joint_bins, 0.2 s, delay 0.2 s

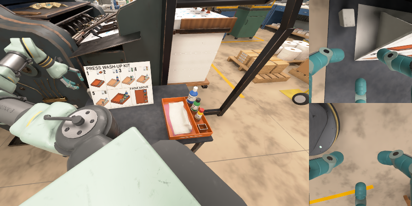R joints 122 79 -114 138 -117 111 -73, 302 -353 203, 0 -1 -100, 8 -100 1, 55, tips 0 -35 146, 31 18 146, -31 18 146. L joints 93 127 -83 71 -111 106 -84, 53 770 200, 35 -1 -94, 93 9 35, 53, tips 0 35 147, 30 -17 147, -29 -17 147. Torso joints 264. Base. Head 49 48. Camera 73 60 598, 44 50 -74, 75 -66 0

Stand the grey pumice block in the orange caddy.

128 128 128 128 128 128 128 99 128 128 128 128 128 128 128 128 128 145 119 106 110 134 117 121 96 128 128 128 128 128 128 128 128 128 128 128 128 128 128 128
